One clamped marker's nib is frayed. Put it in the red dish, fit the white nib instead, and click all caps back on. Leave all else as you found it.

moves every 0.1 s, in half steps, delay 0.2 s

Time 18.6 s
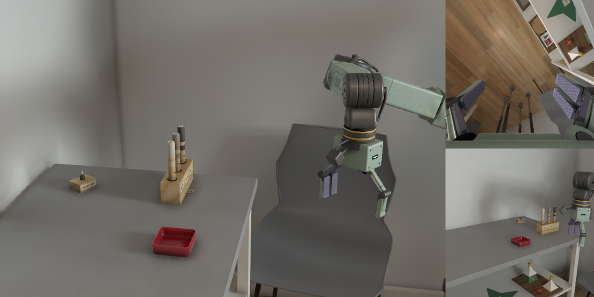C522 R563656554500600498434501575120e573614644

hold
B501502499
B503506497
B507512495
B511518492
B514523489
B517528487
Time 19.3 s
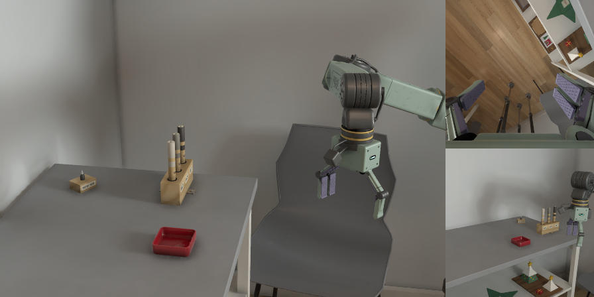C522 R560656552500600498435501576120e571614641

B520534485
B523538483
B525540481
B526542480
B527543480
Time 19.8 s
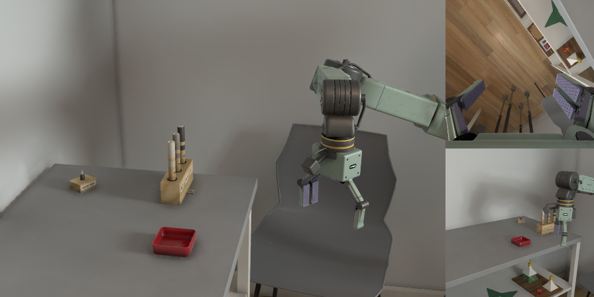C522 R547656541500600498439501579120e563614630

B527544480
B527544479
B525542480
B524540481
B523539483
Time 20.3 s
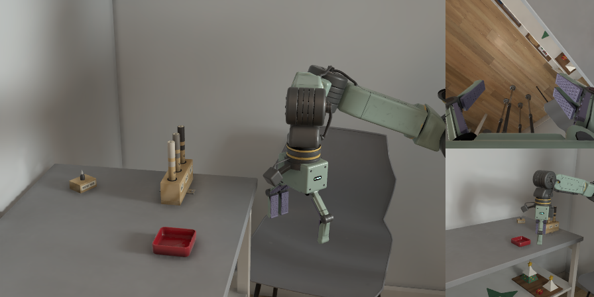C522 R530656529500600498445501583120e552614616

B521535484
B519530486
B516525488
B512520491
B508514493
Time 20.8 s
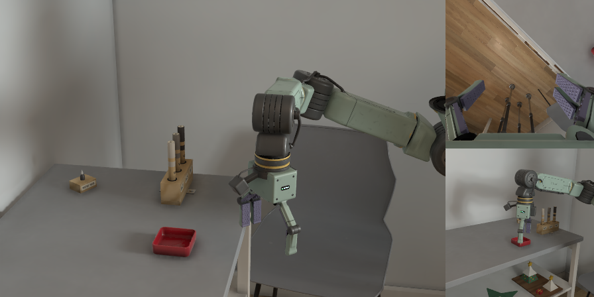C522 R516656520500600498449501586120e543614606

B505508496
B503504498
B506506497
B513512494
B522520490
